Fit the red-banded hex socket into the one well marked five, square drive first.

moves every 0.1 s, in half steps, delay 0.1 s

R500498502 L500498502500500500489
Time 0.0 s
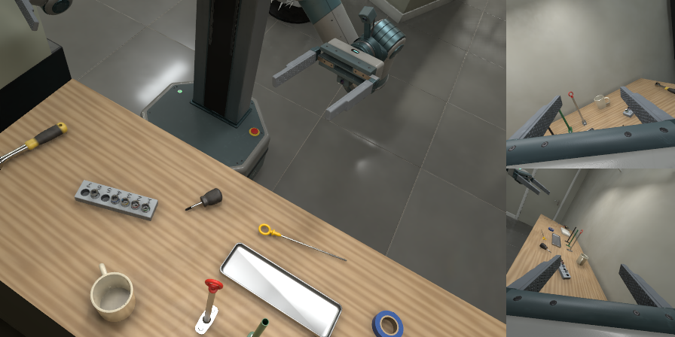C554 R396651429557507418428457446128e378708539 L548640387427507432434520573128e617704479

L490504499500502498500
L476512497502508494484
L451528489507514488500
L421546481511522483488
L399560476513526479500
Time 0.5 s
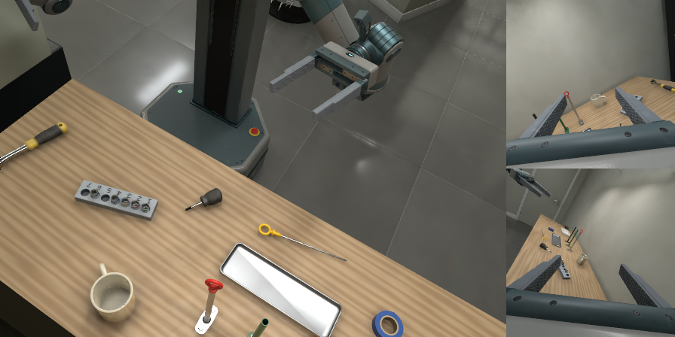C554 R396651429557507418428457446128e378708539 L541644386423513437440521577094e618701474

L389566472513528477489
L387570471513530475500
R500498504 L387572471513530475489
L387574471513530475500
L387574473513528475489
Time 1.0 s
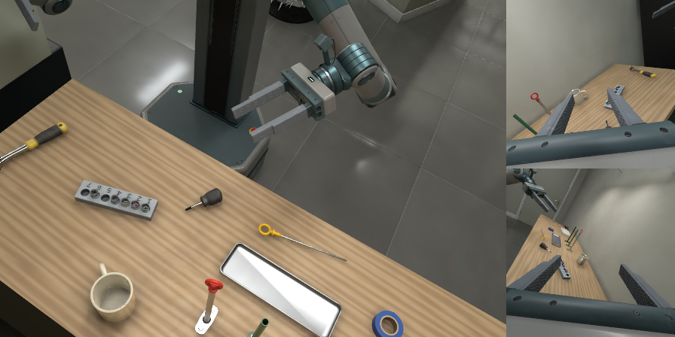C554 R396651429557507418428457446128e378708539 L518659379416532457462521590072e619690456

L389574474513528475500
L391574474513530475489e436468394
L393576474513530477500
L393576474513530477489
L393578474513530477500
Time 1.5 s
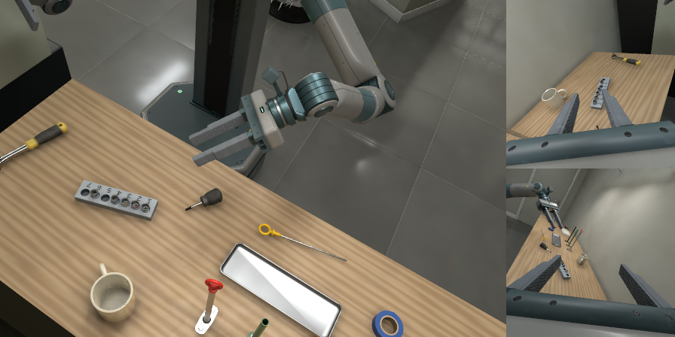C554 R396651429557507418428457446128e378708539 L495675372416550479485516598039e607684436

L393578474513530475497
L395582476513530475500
L399584478511530475500
L411582481511528475500
L425576484511528477500
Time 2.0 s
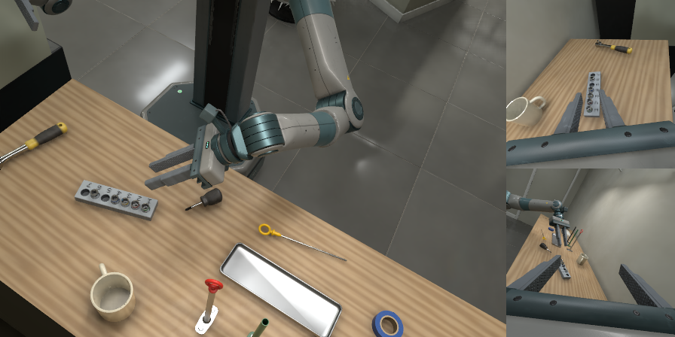C554 R395651429557507418428457446128e378708539 L474693367424565502509507599036e582683419

L445562489509524480500
L462546496507518484500
L480526499505510490500
L492512502
hold
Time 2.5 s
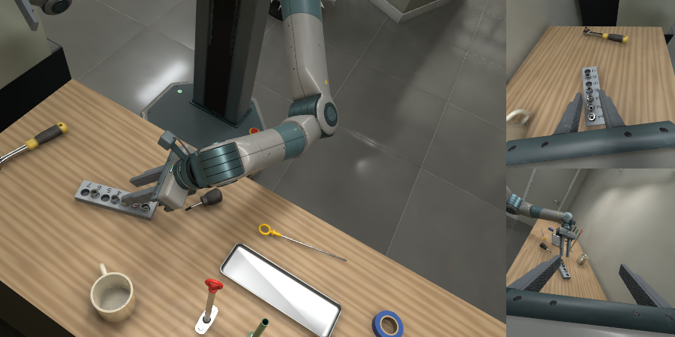C554 R395651429557507418428457446128e378708539 L466702365432571515521500598036e568681414

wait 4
L500496502
hold
hold
hold
L504510498
L504524494498502498500
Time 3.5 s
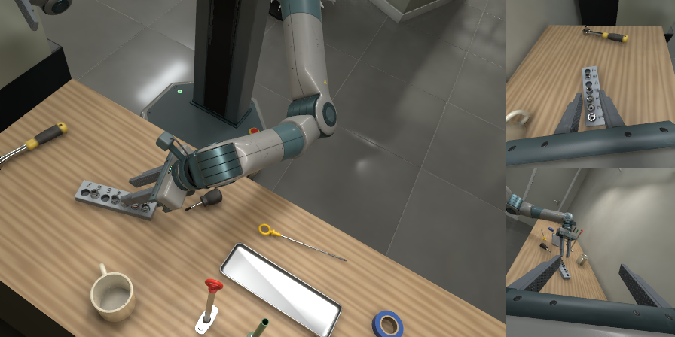C554 R396651429557507418428457446128e378708539 L466702365432572515521500598036e568681414

L506536494
L504538494e490516507
L504534498500500500500
L502528500
L502518500
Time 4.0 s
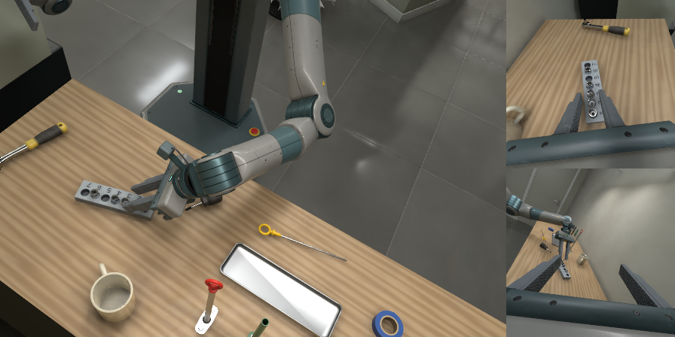C554 R395651429557507418428457446128e378708539 L467709363432572515522500597036e567684415

L500512502
hold
hold
hold
L502498502500500500464
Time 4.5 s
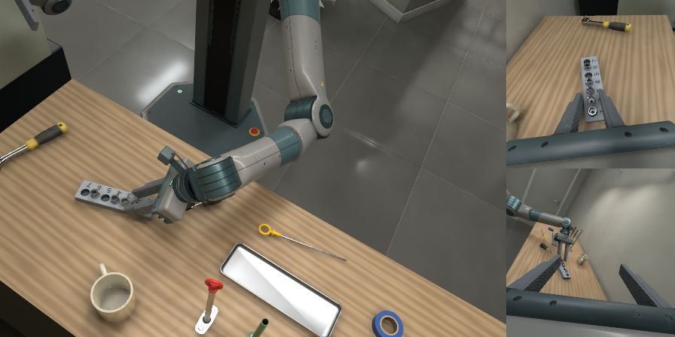C554 R395651429557507418428457446128e378708539 L467712363432572515522500598036e567684415

hold
hold
hold
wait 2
L500492502
L500486502
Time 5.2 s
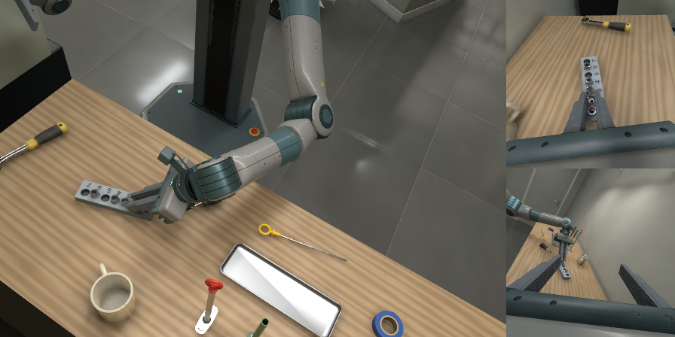C554 R395651429557507418428457446128e378708539 L467712363432572515522500598017e567684415

L500476502
L500468502
L500462502
L498460502
L492464504
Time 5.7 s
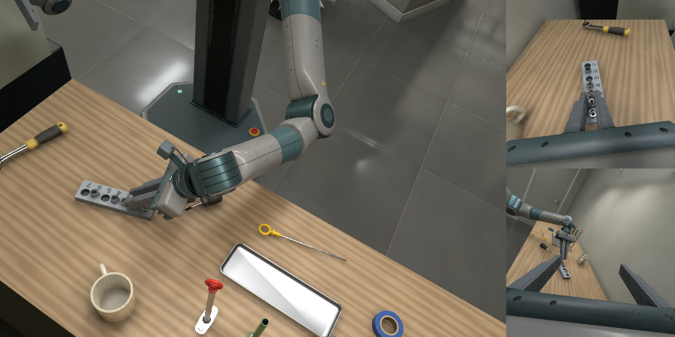C554 R396651429557507418428457446128e378708539 L467706363432572515522500598017e567682414

L482470507
L459480512
L439490517
L427496518
L427500520
